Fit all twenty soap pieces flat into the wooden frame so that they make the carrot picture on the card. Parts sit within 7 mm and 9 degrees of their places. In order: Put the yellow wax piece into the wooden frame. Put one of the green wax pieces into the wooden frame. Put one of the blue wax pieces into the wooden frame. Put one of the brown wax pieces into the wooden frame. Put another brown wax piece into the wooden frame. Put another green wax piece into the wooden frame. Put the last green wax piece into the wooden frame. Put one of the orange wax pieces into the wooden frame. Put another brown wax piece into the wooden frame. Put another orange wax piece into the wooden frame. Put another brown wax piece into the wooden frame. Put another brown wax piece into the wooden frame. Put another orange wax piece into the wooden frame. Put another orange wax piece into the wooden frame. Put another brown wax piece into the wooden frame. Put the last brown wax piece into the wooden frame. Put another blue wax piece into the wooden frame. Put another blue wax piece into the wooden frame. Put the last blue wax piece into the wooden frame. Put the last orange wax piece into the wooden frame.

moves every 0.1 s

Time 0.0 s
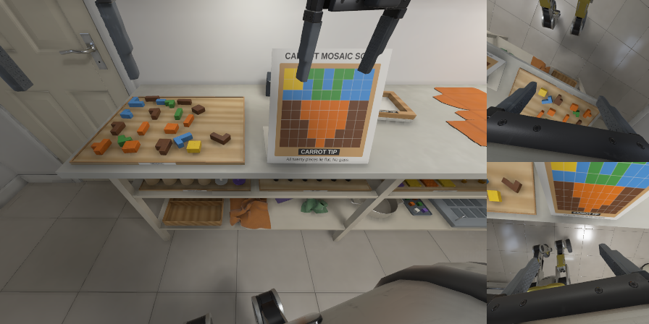C546 R537530326500600500596500529110e594481282 L449525306500600500404500471110e403484253 E483546

hold
R500498500 L500498500
R500492500e500492500 L500492500e500492500
R500484500e500483500 L500484500e500483500
R500478500e500478500 L500478500e500478500
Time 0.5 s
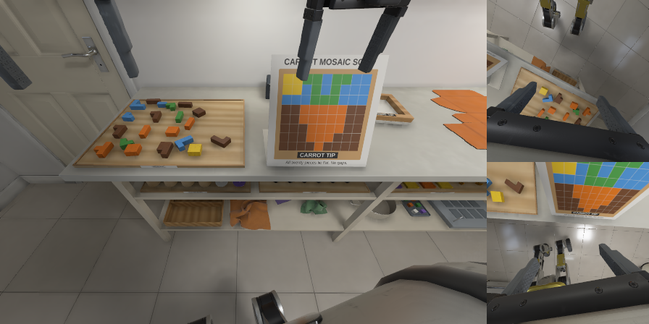C546 R537530326500600500596500529110e594482282 L449525306500600500404500471110e403485252 E483546

R500474500e499477499 L500474500e501478500
R500474500e499478499 L500474500e501478500
R500478500e500479500 L500478500e500479500
R500480500e500479500 L500480500e500479500
R500480500e500479500 L500480500e500479500
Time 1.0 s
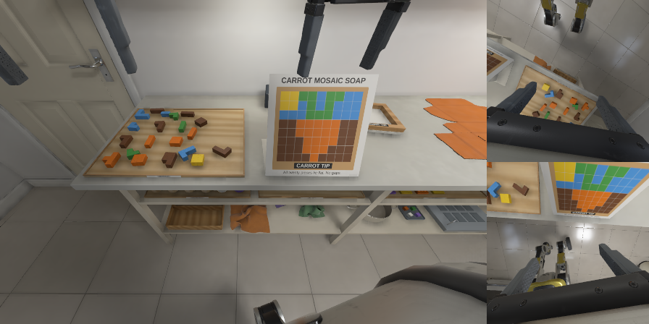C546 R537529326500600500596500529110e593481281 L449523306500600500404500471110e403484252 E483546

R500479500e500479500 L500479500e500479500
R500479500e500480500 L500480500e500479500
R500482500e501481501 L500482500e499480500
R500488500e502483501 L500488500e498483500
L500495500
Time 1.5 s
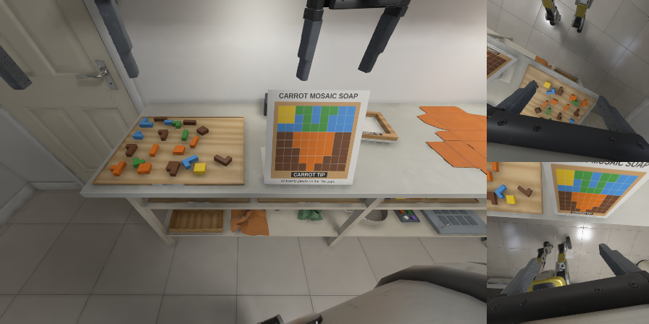C546 R537530326500600500596500529110e594481282 L449525306500600500404500471110e403484253 E483546

hold
hold
hold
hold
B501500501
B508500506
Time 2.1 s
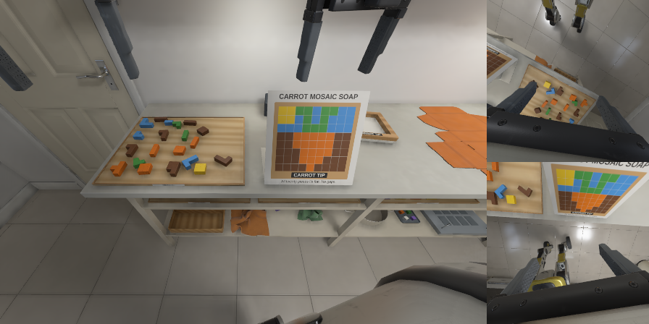C546 R537530326500600500596500529110e594481282 L449525306500600500404500471110e403484253 E483546

B520500516
B533501527
R498501504 B545502536
L498501502 B554502543
R498500501 B560502548
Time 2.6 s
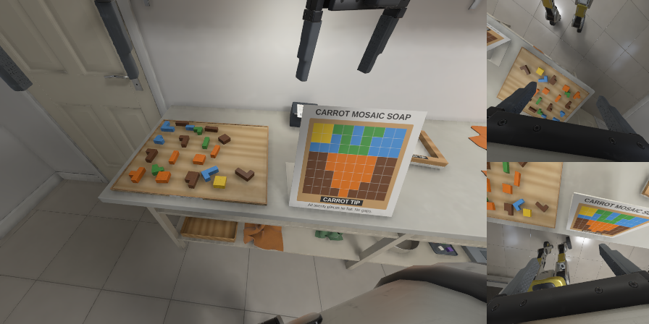C546 R537530327500600500596500529110e596481277 L449525306500600500404500471110e404484251 E483546

B562503551
L499500500 B562503551
B559503549
B553502544
B545502537
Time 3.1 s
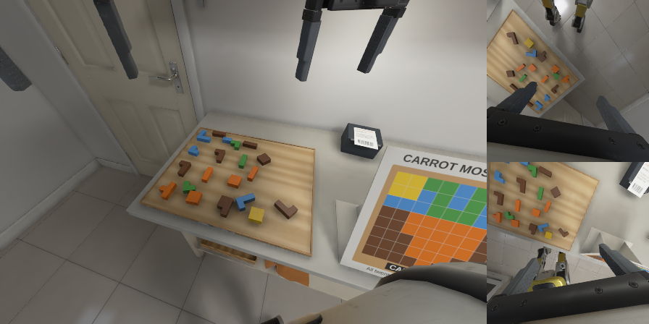C546 R537530326500600500596500529110e595481278 L449525306500600500404500471110e404484251 E483546

B534501528
R501499498 B521501518
R502499497 L502499498 B508500507
R502499497 B501500496
B499500485
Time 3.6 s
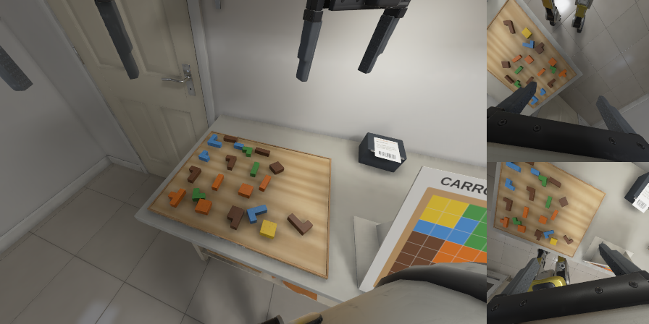C546 R537530326500600500596500529110e594481282 L449525306500600500404500471110e403484253 E483546

B500500475
B502500466
R501500500 L501500501 B503500457
B503500449
B502500441
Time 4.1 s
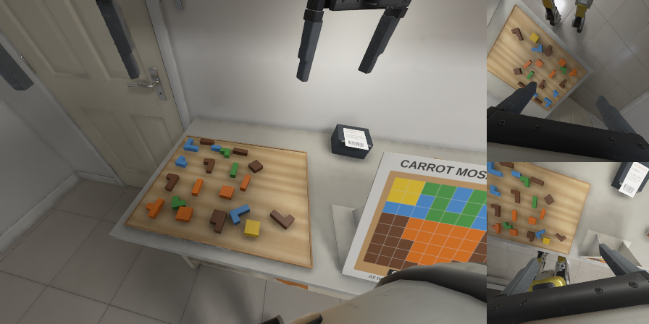C546 R537530326500600500596500529110e593481284 L450525306500600500404500471110e402484250 E483546

R501500500 B502500435
B502499429
B503499425
R501500500 B503500422
B503500420
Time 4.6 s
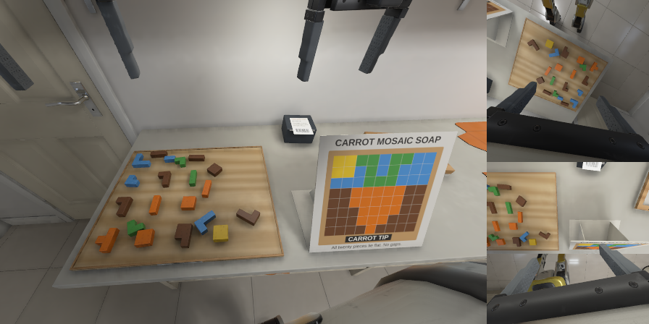C546 R538530326500600500596500529110e592481284 L450525306500600500404500471110e402484249 E483546

L500500500 B503500420
B502500421
B502500422
B502500426
B503500431
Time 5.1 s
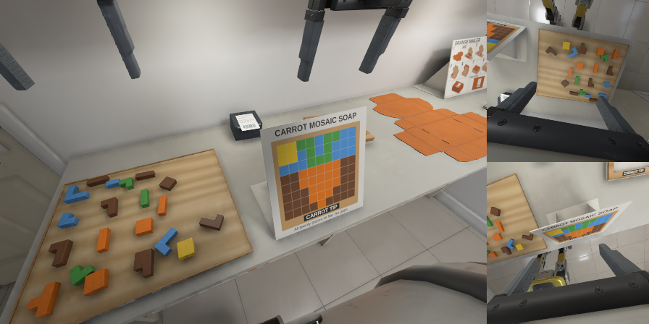C546 R538530326500600500596500529110e593481284 L450525306500600500404500471110e402484250 E483546

B503500437
R499500500 B502500443
B501500451
L499500499 B501500459
L499500499 B501500469
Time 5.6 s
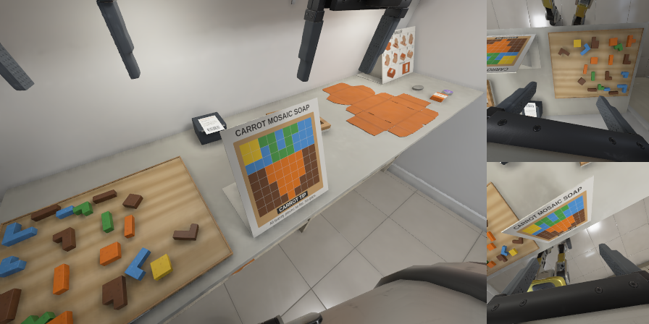C546 R537530326500600500596500529110e593481283 L450525306500600500404500471110e403484252 E483546

B501500479
R499500500 B501500489
R499500500 L499500499 B497500493
B485500485
L500499499 B470500469
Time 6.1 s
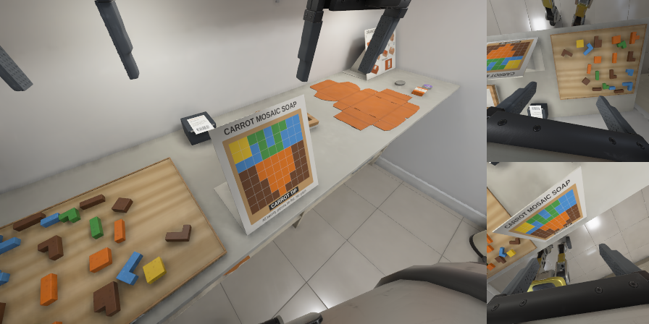C546 R537530326500600500596500529110e593481283 L450525306500600500404500471110e403484252 E483546

L503498497 B457501454
B447503444
R501499499 B442503440
B443503440
L500500500 B448503445
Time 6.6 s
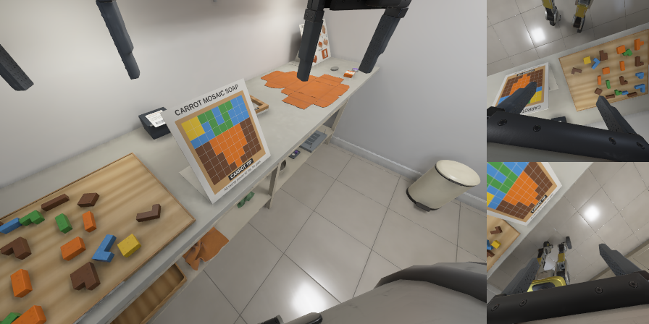C546 R537530326500600500596500529110e592481287 L450525306500600500404500471110e401484254 E483546

B458503454
B471501468
L497501502 B486500484
R498501503 L497501502
L498501502
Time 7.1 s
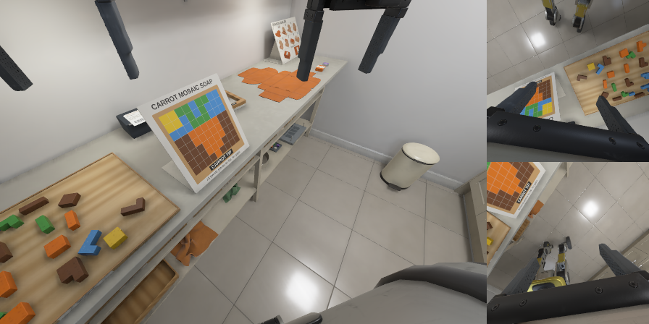C546 R537530326500600500596500529110e594481282 L449525306500600500404500471110e403484253 E483546

R498501501
R500500499
hold
hold
hold
E504500
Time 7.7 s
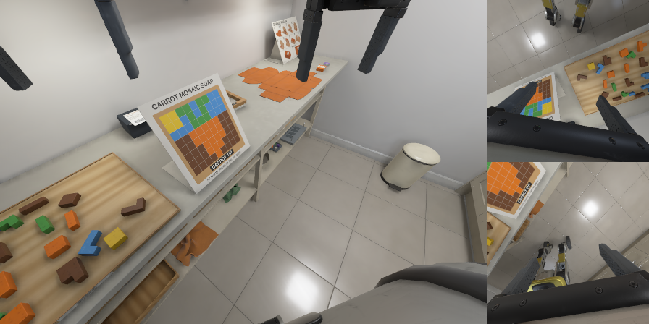C546 R537530326500600500596500529110e594481282 L449525306500600500404500471110e403484253 E483546

E520499
E549497
E583495
E613492
E634491
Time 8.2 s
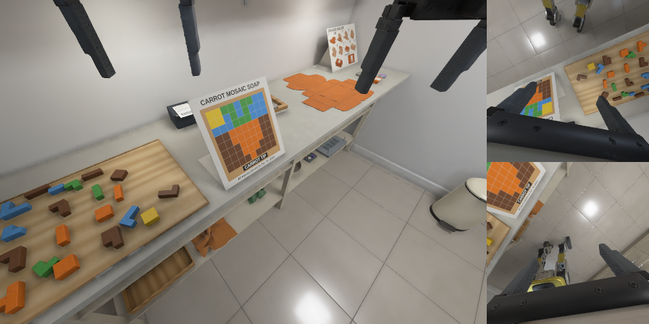C545 R558530315500600500600500506110e603481259 L468525315500600500400500494110e411484274 E496545

E645490
E643491
E628492
E602494
E567496
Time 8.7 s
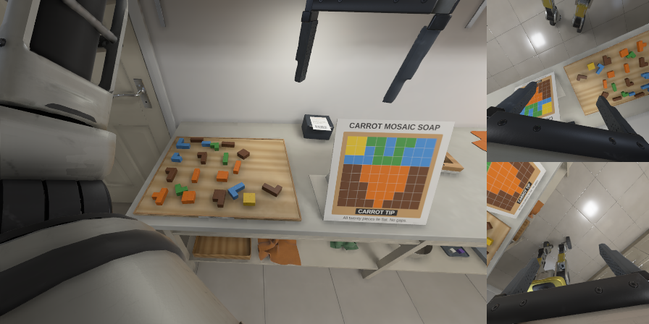C542 R602531248500600500575500433110e593482176 L538526312500600500425500567110e468485324 E542542

hold
hold
hold
hold
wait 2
L499502501
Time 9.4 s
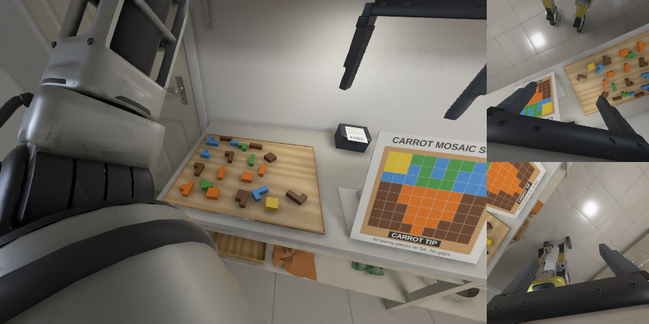C542 R603532235500600500566500425110e586482165 L548526307500600500434500575110e480485327 E549542

L496513504
L492526508
L487540513
L484550516e482520518
L483555517e481521517
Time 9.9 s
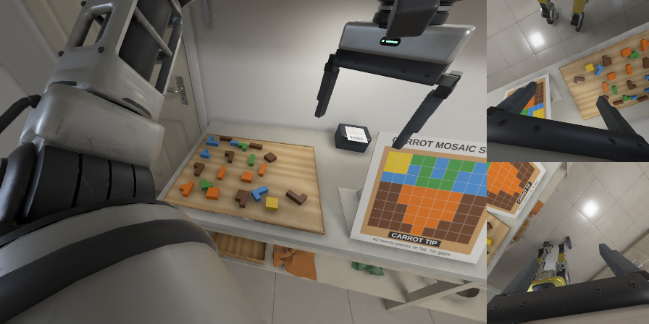C542 R603532235500600500566500425110e586482165 L544540311500600500434500575110e474492334 E549542

L483555516500499500500e482523516
L482555516500495500500e483524515
L482554517500489500500e484523513
L483553517500483500500e486522511
L483553516500478500500e487521509
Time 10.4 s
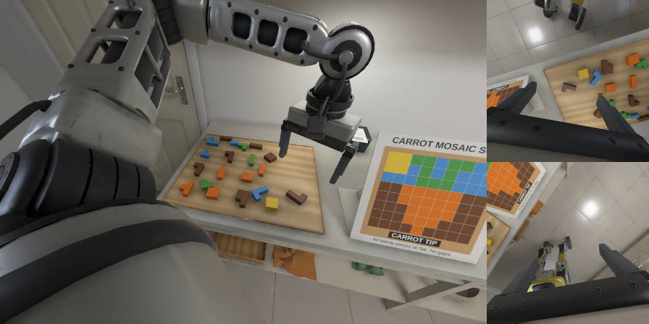C542 R603532235500600500566500425110e586482165 L533573321500600500423500564110e465505341 E549542

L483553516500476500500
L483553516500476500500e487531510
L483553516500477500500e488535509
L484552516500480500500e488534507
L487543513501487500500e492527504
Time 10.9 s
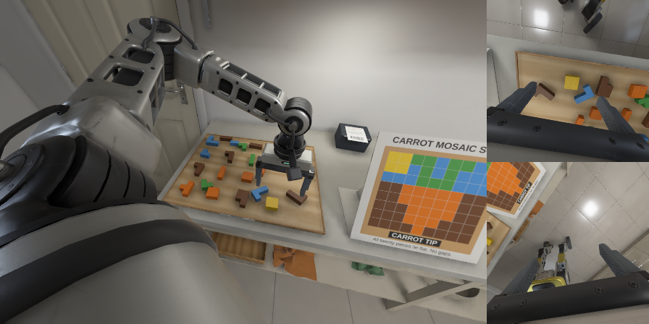C542 R603531235500600500566500425110e586482165 L524602329500600499404500526110e459521346 E549542

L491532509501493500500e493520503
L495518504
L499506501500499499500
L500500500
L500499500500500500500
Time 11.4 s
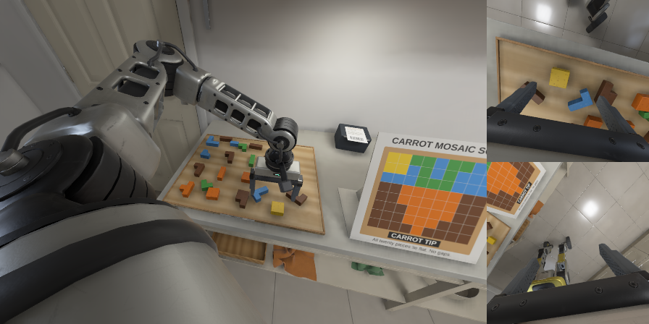C542 R603532235500600500566500425110e586482165 L522611332500600500402500519110e457527346 E549542

hold
hold
L502492498500500500460
L506487494500500500460
L516493485500500500460
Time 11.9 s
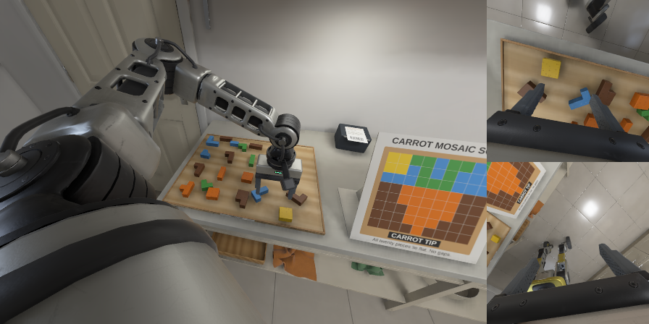C542 R603532235500600500566500425110e586482165 L523608331500600500402500520071e458526346 E549542

L524503477500499500480
L522510479
L515512486
L507508494
hold
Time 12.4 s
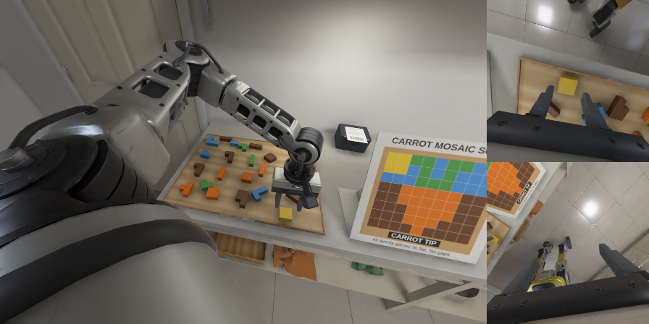C542 R603532235500600500566500425110e586482165 L532612322500600500402500519051e471527347 E549542

hold
L502508498
L504516496
L503519497500499500500
L501516500
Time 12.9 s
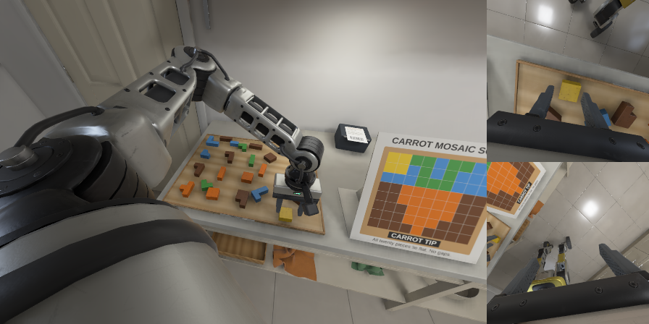C542 R603532235500600500566500425110e586482165 L533616321500600500402500518051e474530347 E549542

L500509500500500500500
hold
hold
L500500500500500500460
L500500500500500500460
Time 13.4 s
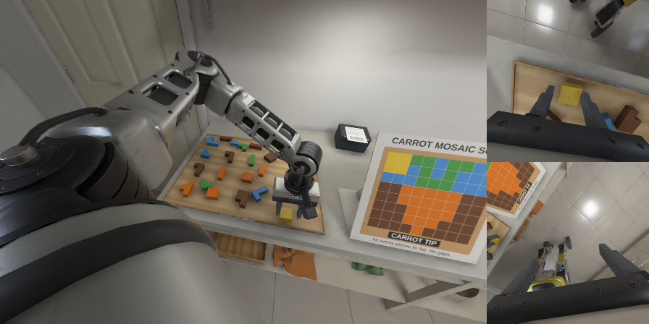C542 R603532235500600500566500425110e586482165 L533620321500600500402500518050e474531347 E549542

L500500500500500500464
hold
hold
hold
L500500500500500500540
L500500500500500500540
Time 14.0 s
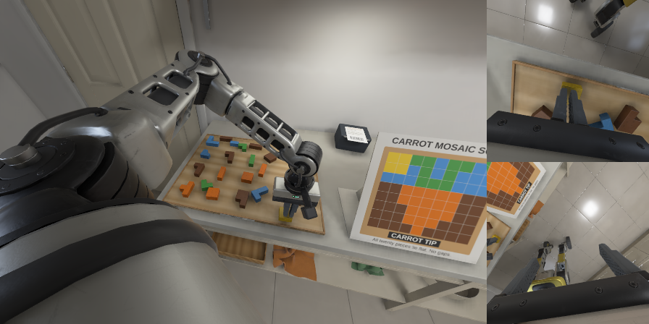C542 R603532235500600500566500425110e586482165 L533620321500600500402500518022e474531347 E549542

L500500500500500500540
L500500500500500500514
hold
hold
L500496500e502495499
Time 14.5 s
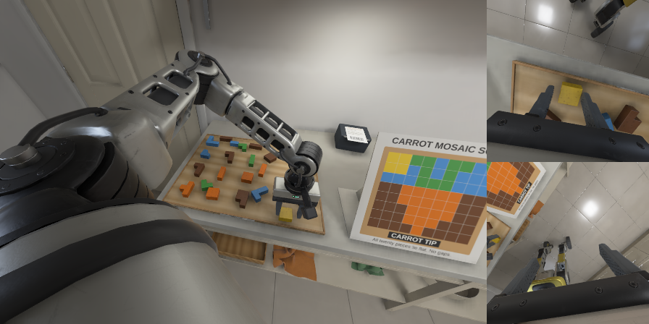C542 R603532235500600500566500425110e586482165 L533619321500600500402500518051e474531346 E549542

L500488500
L500483500
L500482500
L500486500
hold
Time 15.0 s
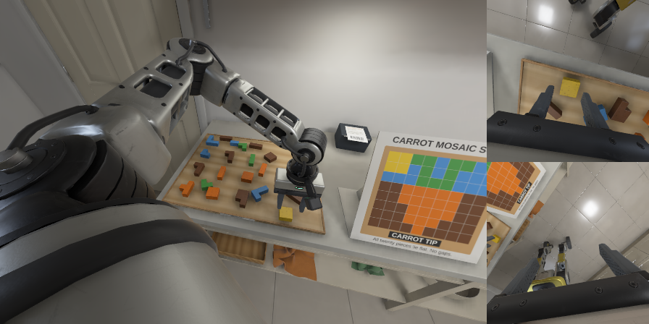C542 R603531235500600500566500425110e586482165 L533611321500600500402500518051e473526346 E549542

hold
hold
hold
L500509500
L500517500
L499519500
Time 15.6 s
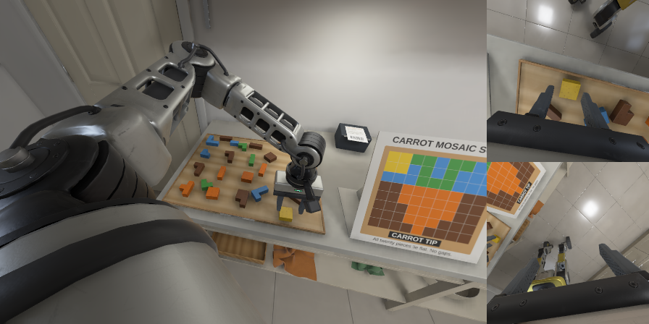C542 R603531235500600500566500425110e586482165 L533615321500600500402500518051e473528346 E549542

L500516500
L500509500
hold
hold
hold
L500500500500500500460
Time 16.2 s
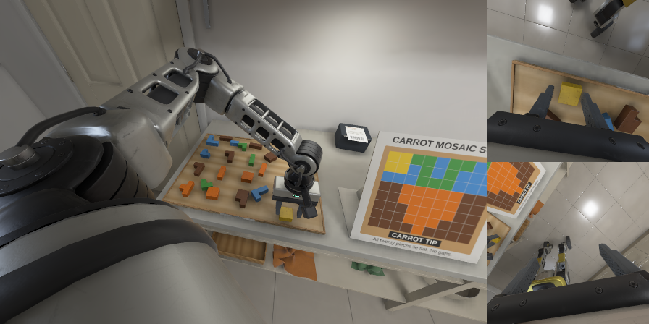C542 R603531235500600500566500425110e586482165 L533619321500600500402500518051e474530346 E549542

L500500500500500500460
L500500500500500500467
hold
hold
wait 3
L500500500500500500540
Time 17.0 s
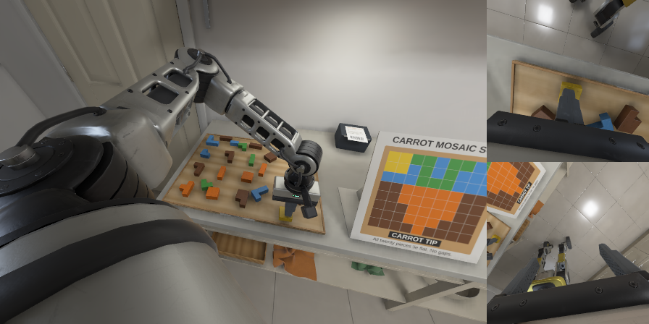C542 R603531235500600500566500425110e586482165 L533619321500600500402500518000e474530346 E549542

L500500500500500500540
L500500500500500500535
hold
hold
hold
L500496500
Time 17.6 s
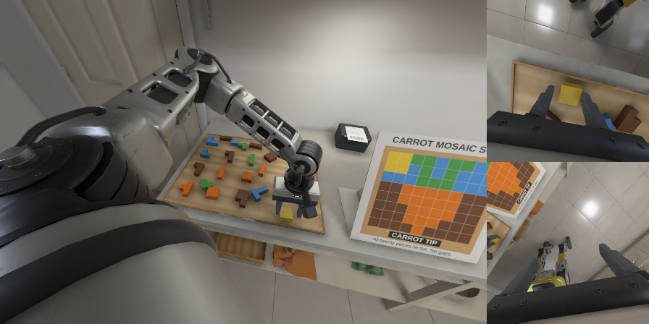C542 R603531235500600500566500425110e586482165 L533619321500600500402500518050e474530346 E549542

L500488500
L500483500
L500482499
L500486500
L500493500
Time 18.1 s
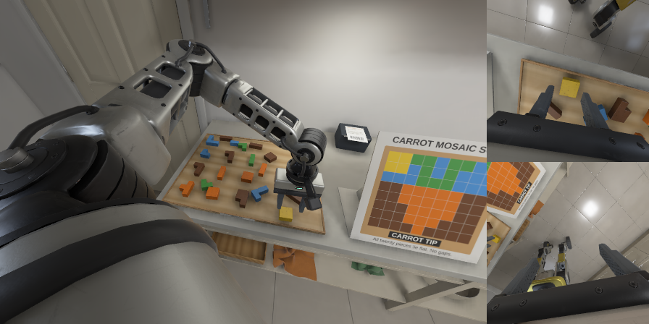C542 R603531235500600500566500425110e586482165 L533611321500600500402500518050e472527346 E549542

hold
hold
hold
L500509500
L500518500e506505500
L500519500
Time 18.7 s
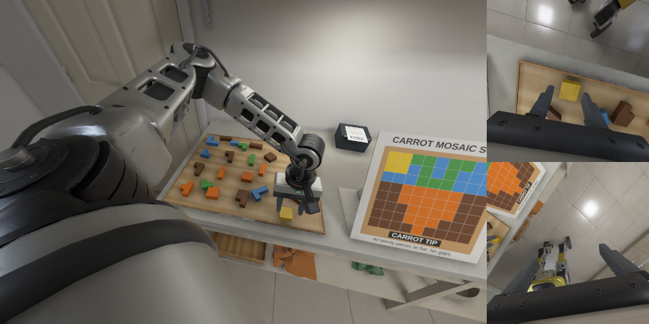C542 R603531235500600500566500425110e586482165 L533616321500600500402500518050e473528346 E549542

L500515500
L500509500
hold
hold
hold
L500500500500500500460
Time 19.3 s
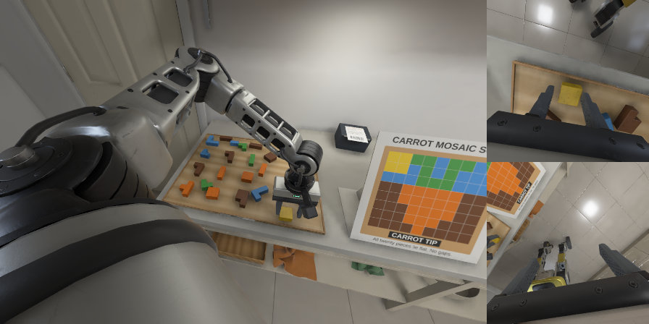C542 R603531235500600500566500425110e586482165 L533619321500600500402500518050e475530346 E549542

L500500500500500500460
L500500500500500500461
hold
hold
hold
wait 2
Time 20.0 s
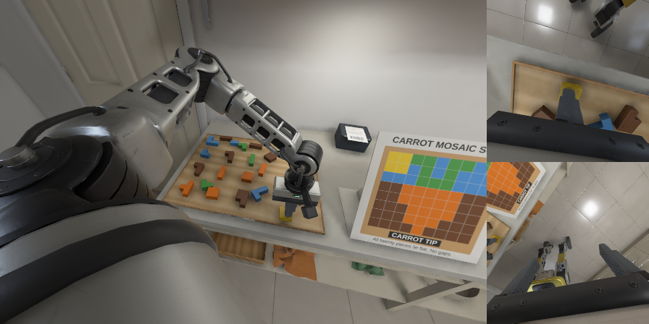C542 R603531235500600500566500425110e586482165 L533619321500600500402500518000e475530346 E549542

L500500500500500500540
L500500500500500500540
L500500500500500500535
hold
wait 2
L500496500
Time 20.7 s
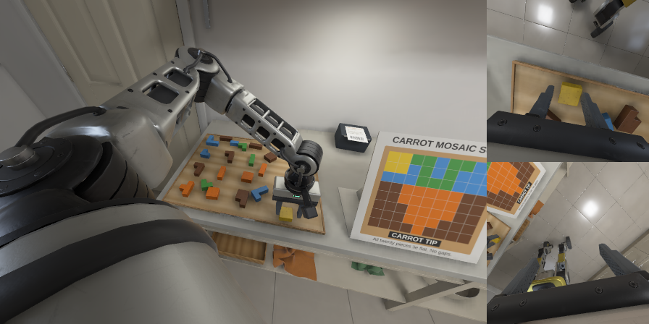C542 R603531235500600500566500425110e586482165 L533619321500600500402500518050e475530346 E549542

L500488500
L500483500
L500482500
L500486500
L500493500
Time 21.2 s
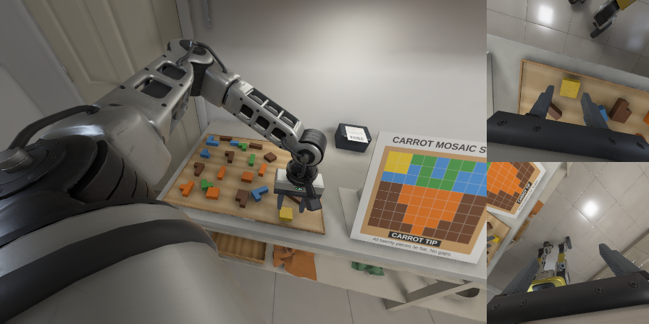C542 R603531235500600500566500425110e586482165 L533611321500600500402500518050e472527346 E549542

hold
hold
L500509500
L499518500
L499520500
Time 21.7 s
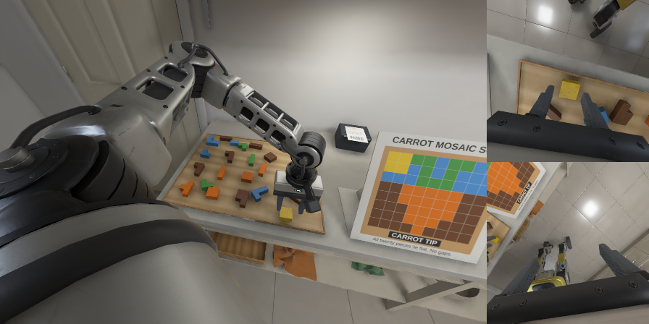C542 R603531235500600500566500425110e586482165 L533615321500600500402500518050e473528346 E549542

L500516500
L501509500
hold
hold
hold
L499500500500500500460
